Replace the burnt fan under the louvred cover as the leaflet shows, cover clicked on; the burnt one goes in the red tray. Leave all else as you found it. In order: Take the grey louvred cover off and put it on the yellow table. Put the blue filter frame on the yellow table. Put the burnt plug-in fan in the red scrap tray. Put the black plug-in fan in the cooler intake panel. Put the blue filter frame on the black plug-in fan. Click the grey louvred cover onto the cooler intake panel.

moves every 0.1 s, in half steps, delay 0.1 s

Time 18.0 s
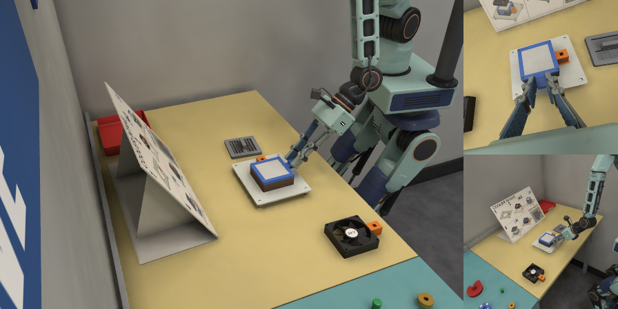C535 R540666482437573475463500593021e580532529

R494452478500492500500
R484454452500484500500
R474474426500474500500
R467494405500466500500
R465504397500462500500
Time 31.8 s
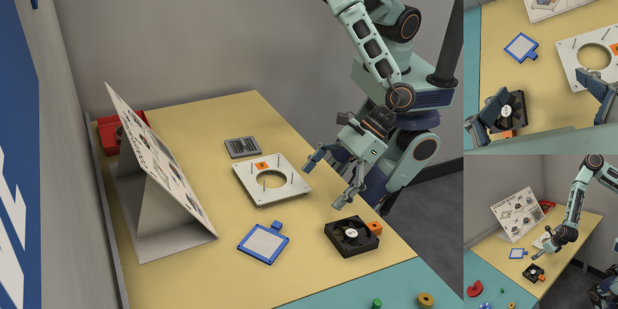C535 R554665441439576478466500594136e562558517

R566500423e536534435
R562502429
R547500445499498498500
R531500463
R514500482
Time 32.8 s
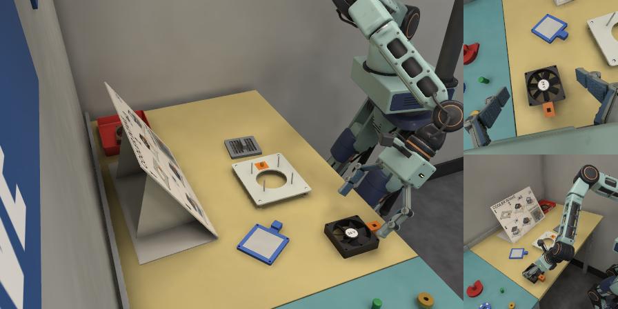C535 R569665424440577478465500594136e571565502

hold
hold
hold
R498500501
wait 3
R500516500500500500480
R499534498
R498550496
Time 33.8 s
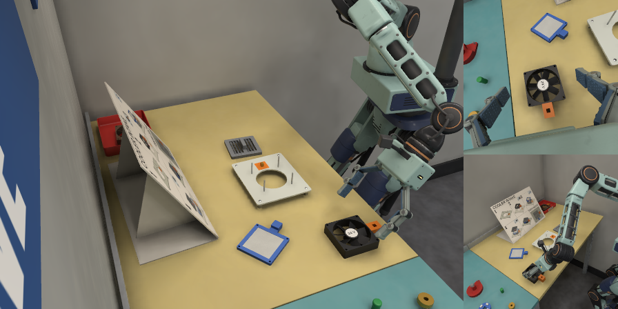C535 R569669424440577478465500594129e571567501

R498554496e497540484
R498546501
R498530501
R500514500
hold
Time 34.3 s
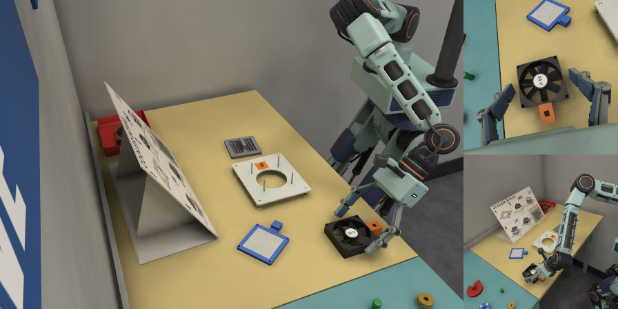C535 R569679424440577478465500594116e571574499

hold
hold
R500500500500500500460
R500500500500500500460
R500500500501500502460
R500500500500500500460
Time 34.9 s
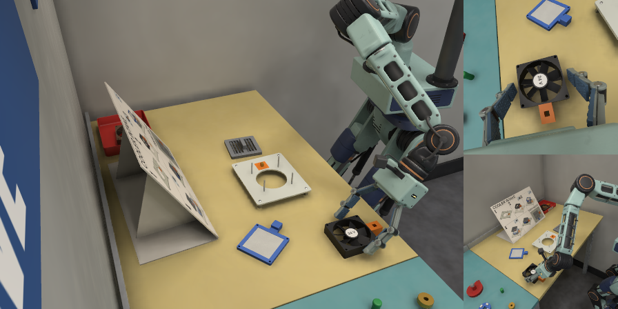C535 R569679424440576478465500594098e571574498

R500500500500500500460
R500500500500500500490
R500500500500500500490
R500500500500500500490
R500490500
R500472500
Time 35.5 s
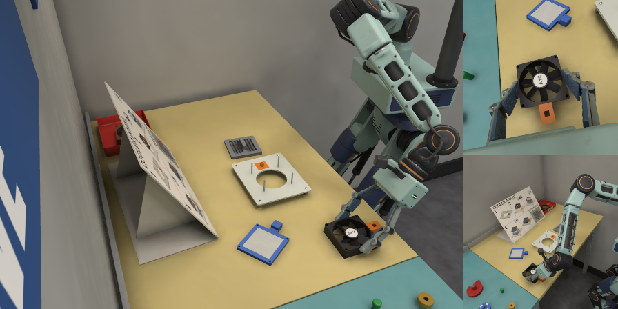C535 R569679424440577478465500594091e571574499

R499446503500498500500
R496422506500496500500e491448533
R485418516500486500500e478440552
R471436531500474500500e466436573
R462462542500466500500e459442587
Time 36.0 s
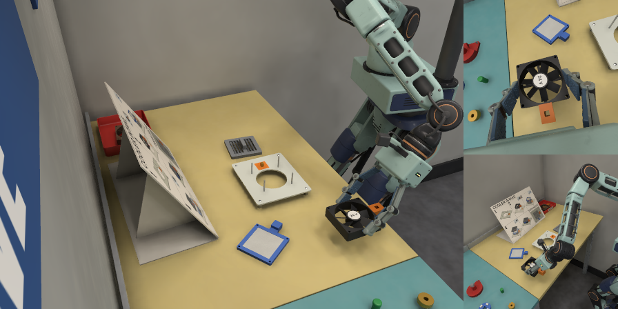C535 R565661427443576470454500589091e567559510

R461480545500462500500e460454589
R463492544502462499500
R464496546502464499500
R463496544500464500500
R463496544500462500500
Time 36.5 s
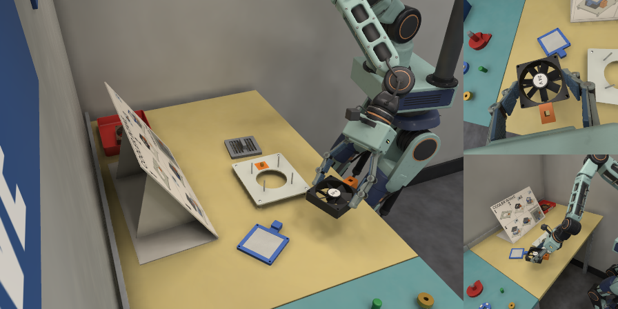C535 R556658438455576454428500570091e557549535

R464496546502462499500
R464496546502464499500e486484588
R463496544499464498500e491486584
R461496545499462498500e503480573
R464496546500462500500
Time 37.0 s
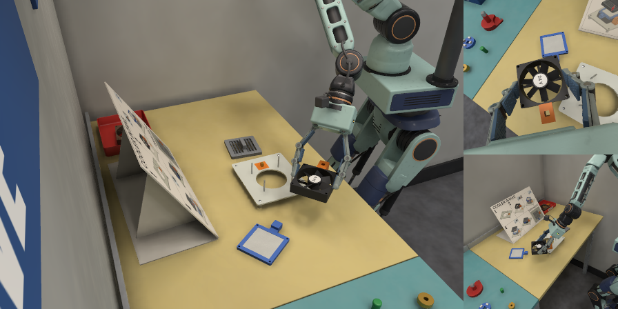C535 R545656450475576441408500540091e554543558

R463494544500462500500
R463494544502464499500
R465494543500464500500
R465494543500464500500
R463494544500464500500
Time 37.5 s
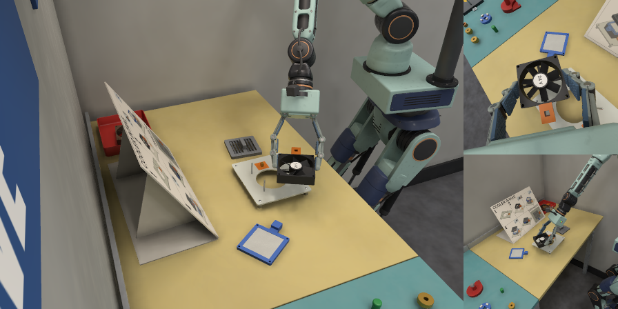C535 R535655463497576435400499504091e560537564

R463494544500462500500
R464496546502462499500
R467504542501466497500e484518485
R470516536500470500500e479524479
R479524525500478500500e479524479
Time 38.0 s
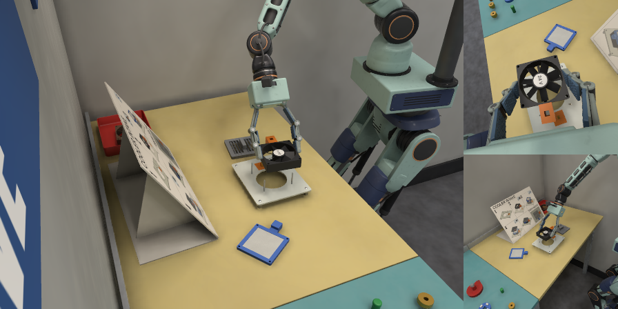C535 R524656476521576439406500467091e556541561

R491530513500490500500e485518476
R498528501e492512482
R502520499
R500512500
hold
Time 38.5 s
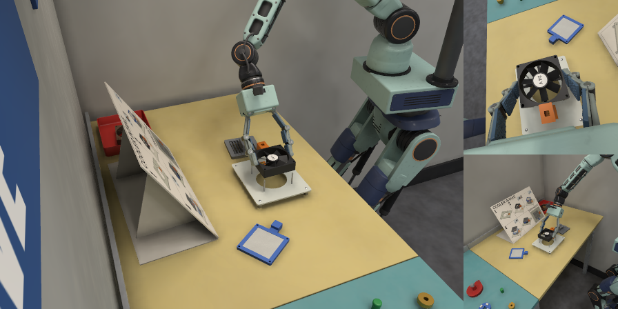C535 R523662478524576440407500463091e553545558

hold
hold
R502500504
R501504506498498501500
R500506504
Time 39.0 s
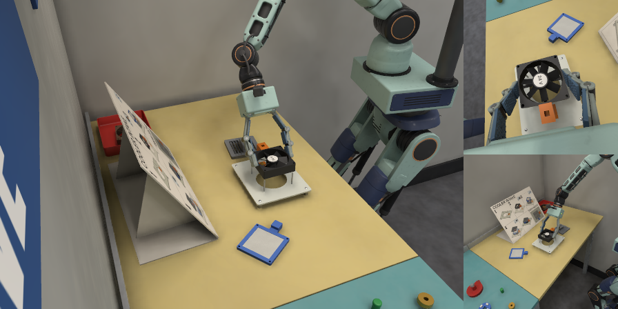C535 R523662478524576440407499463091e553545559

R500510500
R502510499
R500510500
R500510500
R500510500
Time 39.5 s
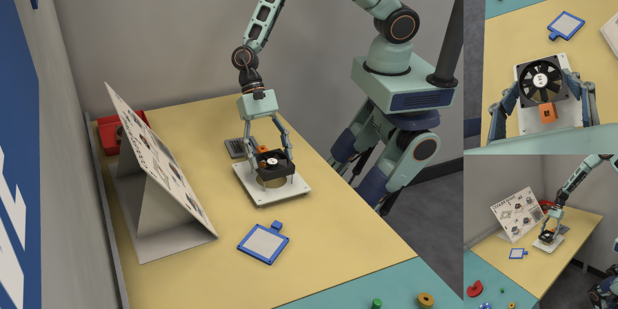C535 R523665478524576439407499462091e551547559

hold
hold
hold
R500514500
R500526500
R500528500
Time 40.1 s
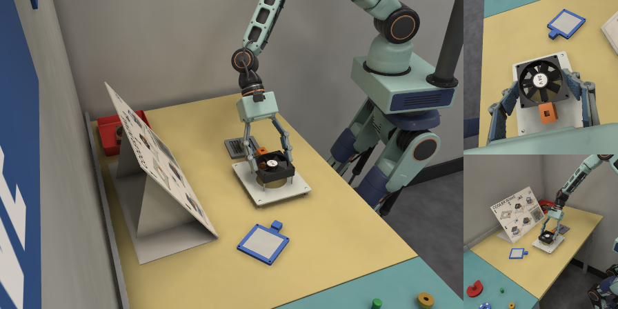C535 R523668478524576440407499462091e550549558

R501524502
R501522502
R500516500
R500508500
hold
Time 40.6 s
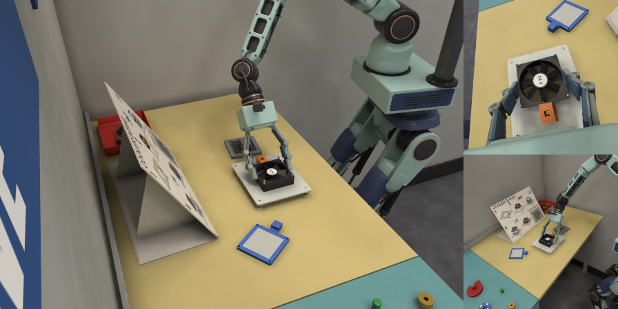C535 R523674478524576439407499462091e547553558

hold
R500500500503500501517
hold
R500500500500500500500
R501496502
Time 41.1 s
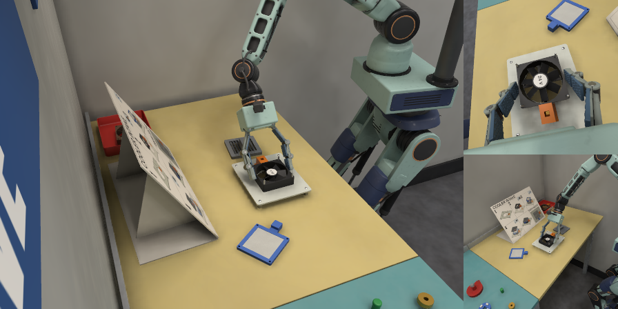C535 R523674478524576440407499462108e548552558

R500478500
R501456497
R501440488500508500500
R502434475500516500500
R500458458500524500500
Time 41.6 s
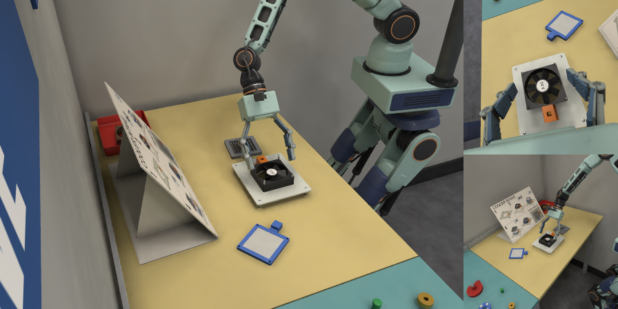C535 R523662476520576438405499468108e554543558

R501488445497534499500
R502506442497538499500
R500508443498538501500
R502508442498536501500
R502510444498538501500
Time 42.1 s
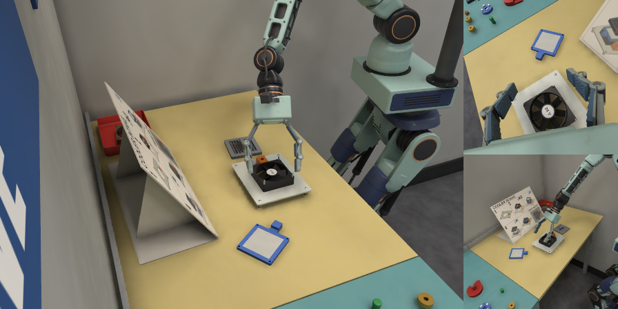C535 R524662458496575434400499505108e556542555

R502512444498538501500
R502510444498536501500e434584544
R501506445498536501500e438594527
R499504441496538502500
R500504443496538502500
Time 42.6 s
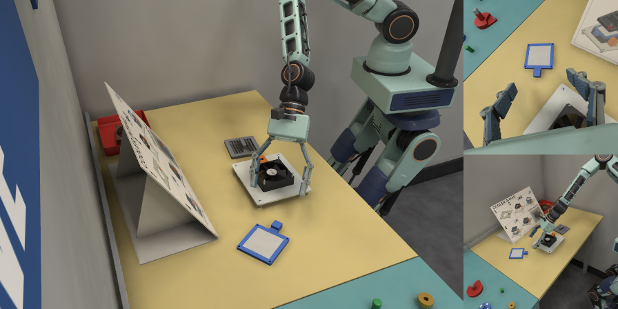C535 R525664444475575438407500537108e542561559

R500506447496534502500
R499504461496524502500
R502504475498516501500
R501500488
hold
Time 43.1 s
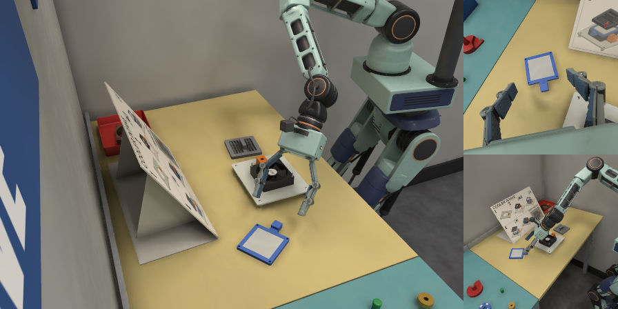C535 R525665434463574443417500555108e541569549

R500500500500500500500
hold
hold
R498516501500500500460
R497534499500500500460e488532499
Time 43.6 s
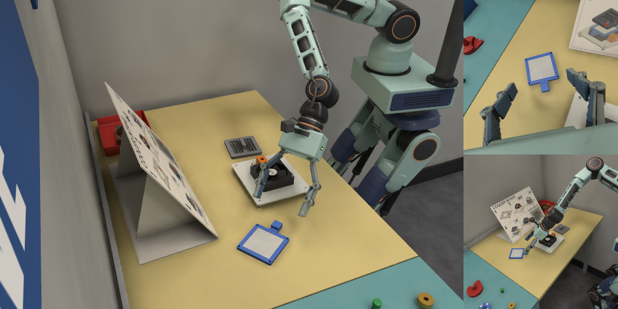C535 R525666435463574443417500555107e540569548

R497548499500500500460e485546496
R497554499498500501460
R499544498498500501460
R500530500
R500514500
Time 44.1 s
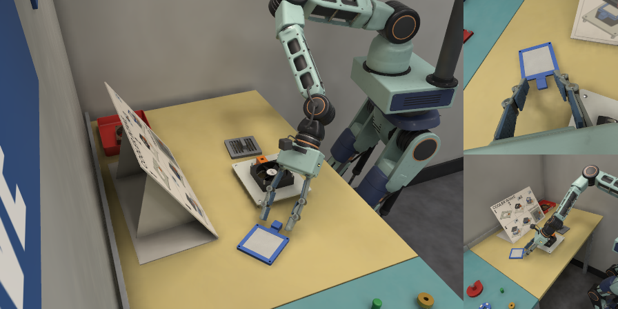C535 R524678434462573443417500555046e537580547

hold
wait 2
R500498500500500500460
R500500500500500500460
R500500500500500500460
R500500500500500500460
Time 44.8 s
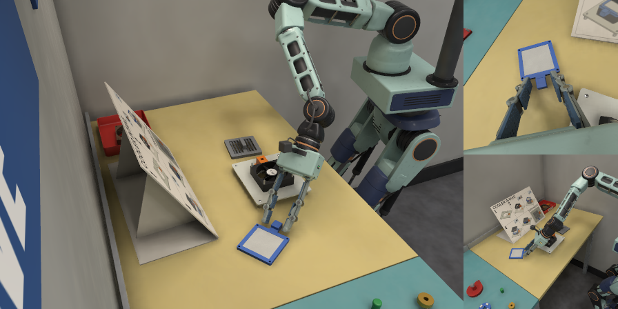C535 R524679434462573443417500555034e537580547

hold
hold
hold
hold
R500490500
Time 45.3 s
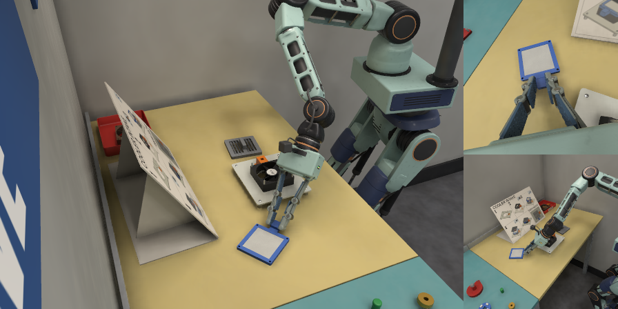C535 R524679434462573443417500555021e537580547

R500474500
R502452504500502500500
R503428505e515444513
R508420523500508500500e517440523
R517432551502518499500
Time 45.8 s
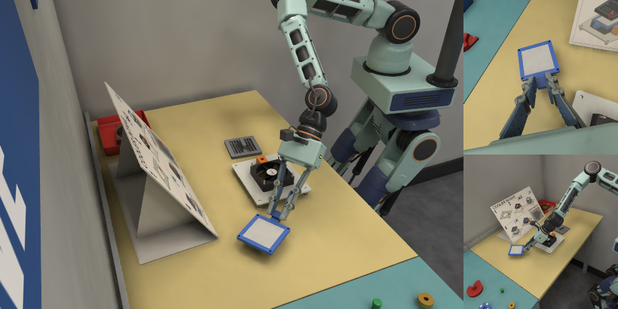C535 R525666435461573444418500557021e540568550

R524450575500528500500
R529472590500534500500e513462533
R532486598501536502500e511472528
R531490600501536502500e514472520
R532490602502538499500e514472516
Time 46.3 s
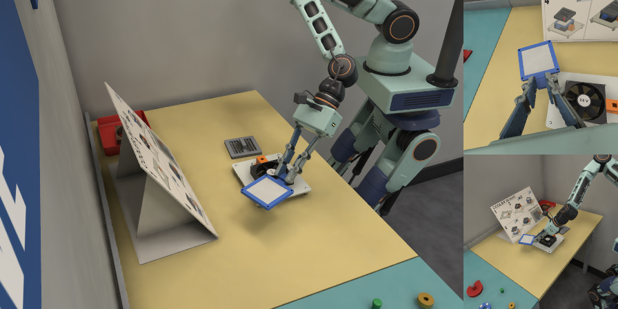C535 R532656458447573456436500577021e544557559

R534490601502538499500e514474511
R529500590502534499500e511484504
R523516569500526500500e501502493
R514528544501518502500
R507530521
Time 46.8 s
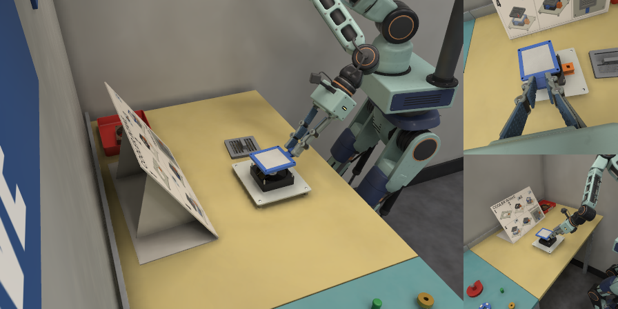C535 R540657482437573474462500592021e546555560

R502526504
R500518500
R500512500
hold
hold
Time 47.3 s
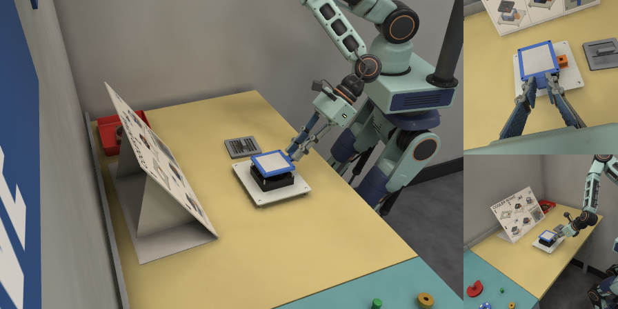C535 R540662482437573475463500593021e544558557

hold
R497502499499502498500
R496504497
R499506498
R500510500
R500514500
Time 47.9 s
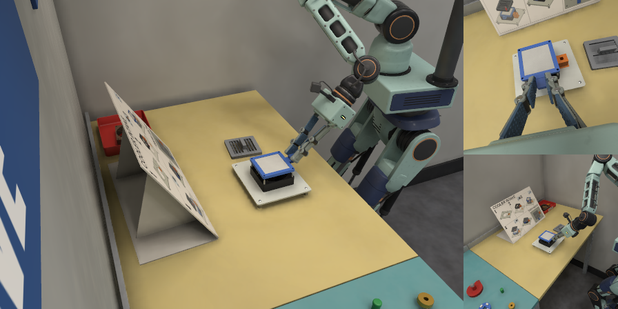C535 R540663482437573475464501593021e544559557

R500516500
R502518499
R500518500e491520495
R500512500
R500504500
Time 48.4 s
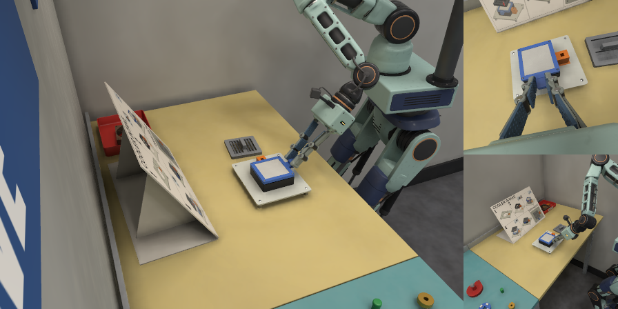C535 R540668482437573475464500593021e542563555

hold
hold
R500500500499500498540
R500500500499500498540
R500500500500500500540
R500496500500500500538
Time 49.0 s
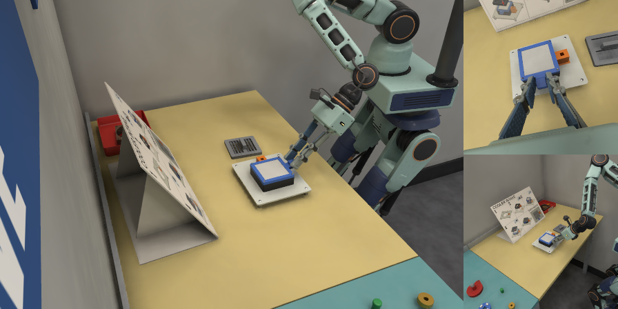C535 R540668482437573475464501593036e542563555

R500482500
R497466504
R485458520502502499500e517462541
R468458539502504499500e520460566
R452478558500504500500e517472578
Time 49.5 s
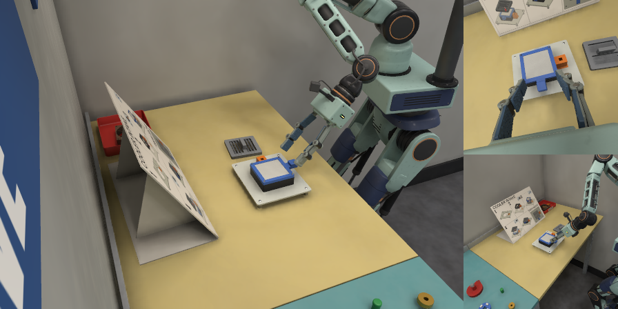C535 R538660485437574476464500593068e545555564

R442500569500506500500e511486581
R438510575499506498500e514494582
R436510576500506500500e517494583
R436510576500506500500e520496577
R439512573502506499500e520498570
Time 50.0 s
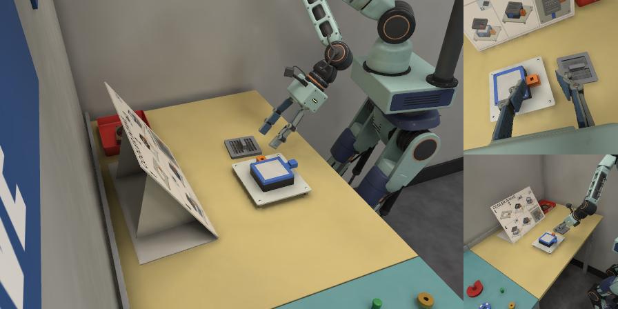C535 R519660506436574479470501595068e550552587

R443510571502506499500
R448508564500506500500
R462506546
R475504532500502500500
R487502515
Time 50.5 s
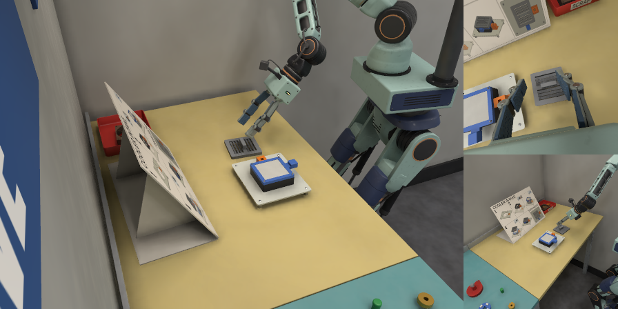C535 R507663521436575482473500596068e554552599

hold
hold
hold
hold
R500514500
R499532498
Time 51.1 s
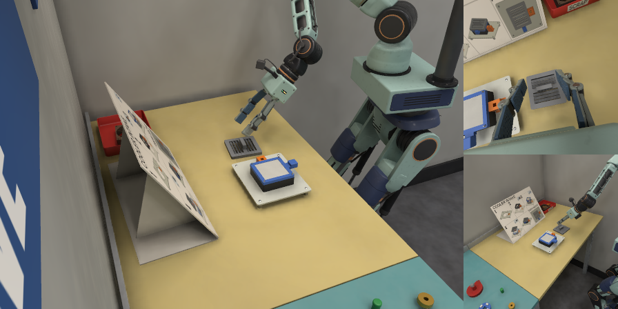C535 R506663522436575482474500596068e554553599

R499546498e469550499
R499552498e467556500
R500542500e475544498
R502528499e485528496
R502514499e492516497
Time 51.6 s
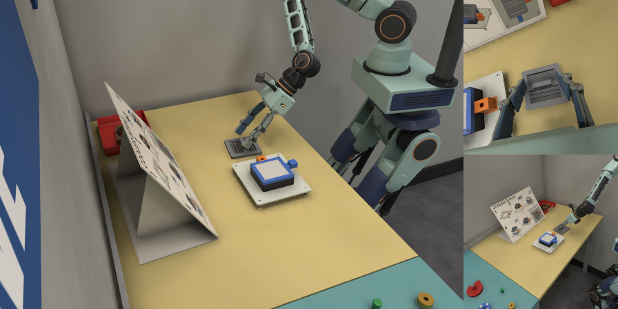C535 R506675521436574482474500596068e547564599

hold
hold
hold
R498500501500500500460
R500500500500500500460
R500500500500500500460
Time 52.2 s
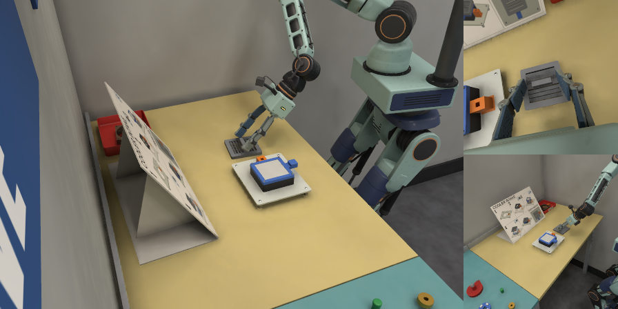C535 R506676521436575482474500596061e546565599

R500500500500500500460
R500500500500500500460
R500500500500500500490
R500500500500500500490
R500500500500500500490
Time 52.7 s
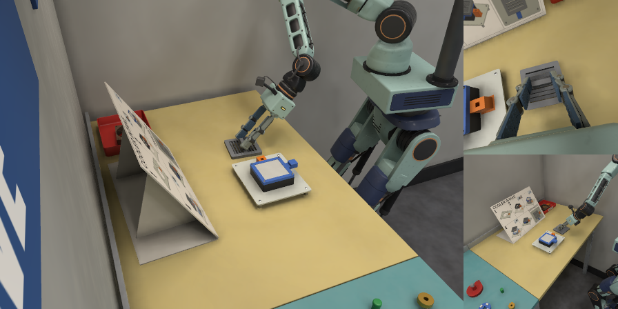C535 R506676521436575482474500596043e546565599

R500490500
R500474500
R502452499
R503430496e539436499
R509424481e541432488
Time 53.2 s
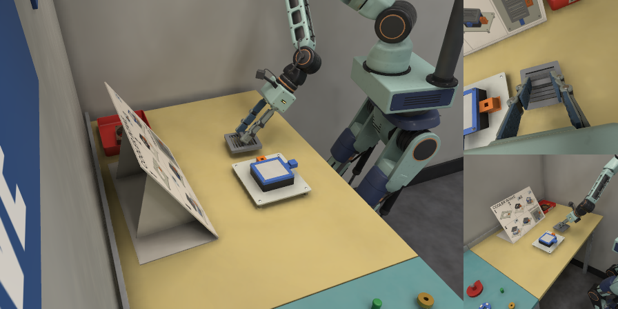C535 R506666521436575482474500596043e552555599

R518430454500496500500e530442466
R528448427501494502500e509462447
R535470413501494502500e487486433
R536486408500494500500e475502428
R537490405500492500500e475508423
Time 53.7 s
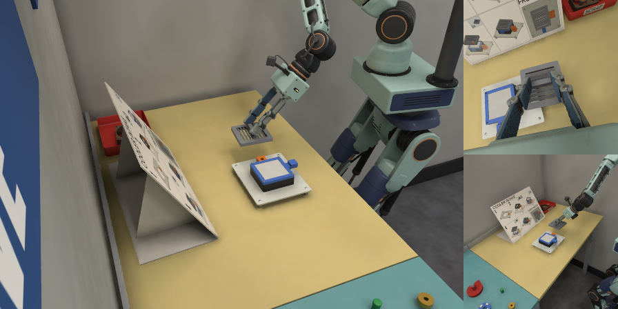C535 R516653499437574479469500595043e553547584

R539490404500492500500e480508423
R539490404498494501500e483510422
R534500418498494501500e483516431
R526516437500494500500e482526442
R516526459
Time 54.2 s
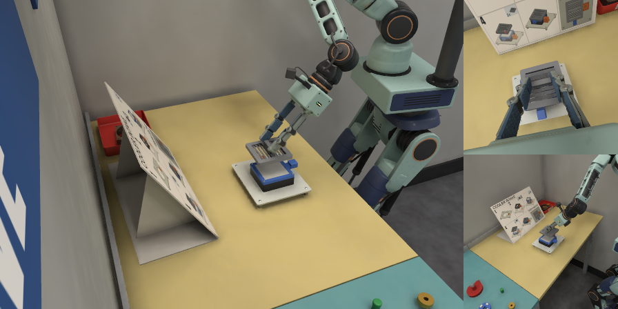C535 R524654479437574476464499593043e548551564

R507528481
R503524496
R501518502
R501510502
hold
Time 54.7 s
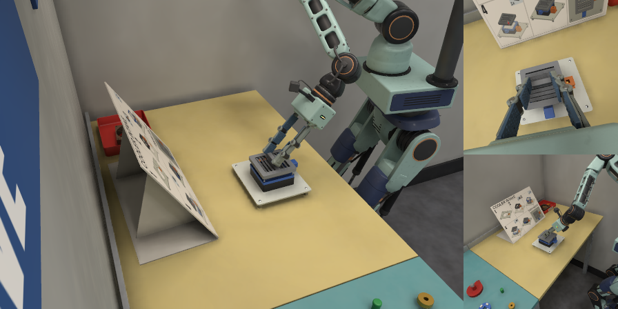C535 R525659477438574476464500593043e546555560

R500500500
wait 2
R500502500499500498500
R497504499
R497506499
R500510500
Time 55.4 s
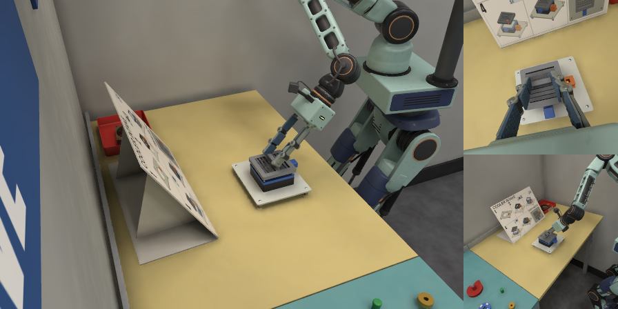C535 R525660476438575476464500593043e545556560

R502514499
R500516500
R500518500
R500524500e488522497
R498532501
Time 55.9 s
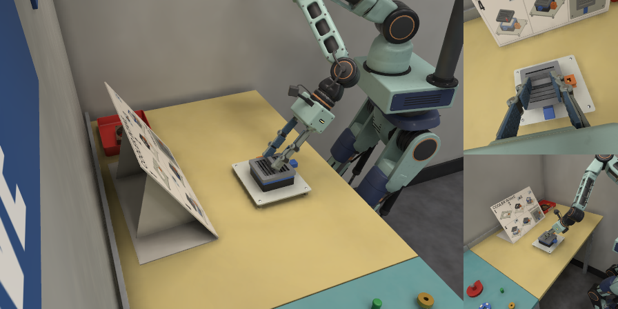C535 R525662476437574475463500593043e544558559

R498536501
hold
R498536501
hold
hold
R497526499
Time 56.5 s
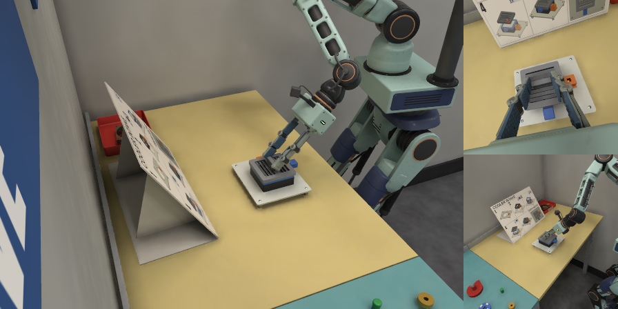C535 R525663477436572475464500593043e544559558

R498514501
R498506501
R500498500
R500496500
hold
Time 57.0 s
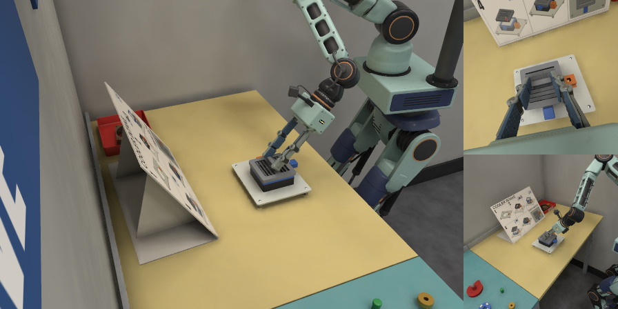C535 R525663476438575476464500593043e545557559

hold
R500496500500500500523
hold
R500496500
hold
hold
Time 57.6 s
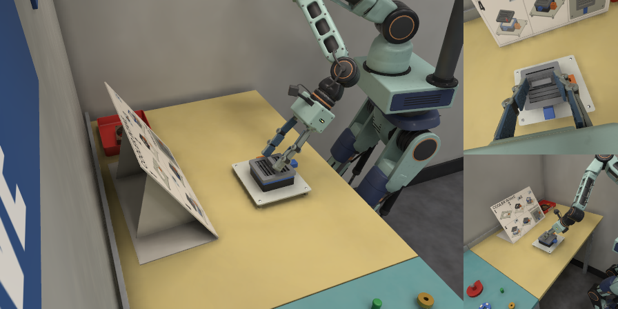C535 R525662476438574475464500593066e545557559

hold
R500490500
R500472500e509482514
R505450506e520466524
R517430517e536446534
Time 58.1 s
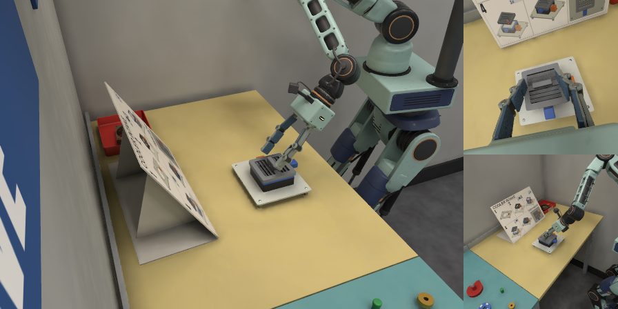C535 R525657477438575475464500593066e547553562

R527422525e545436541
R535428532e551436543
R535444532e546448538
R526460523e535466528
R515476513
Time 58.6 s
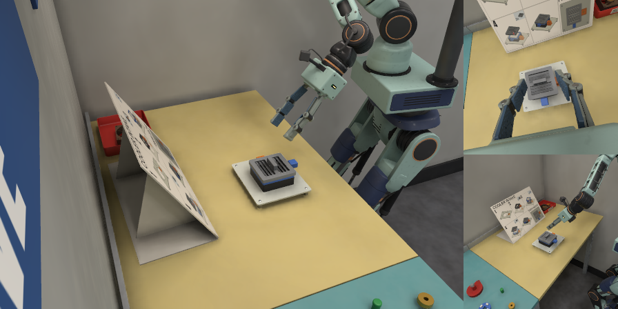C535 R533639484438574475463501593066e559538573

hold
hold
hold
hold
hold
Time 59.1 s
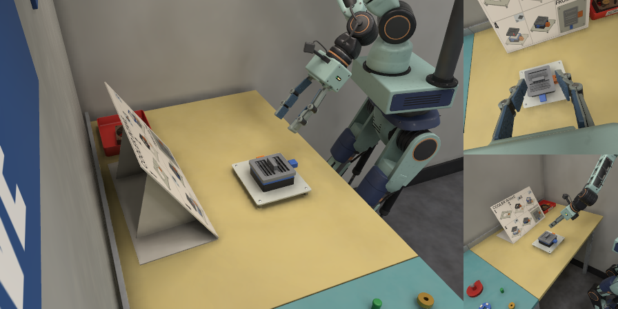C535 R534637485438575475463501593066e560537574

hold
hold
hold
hold
hold
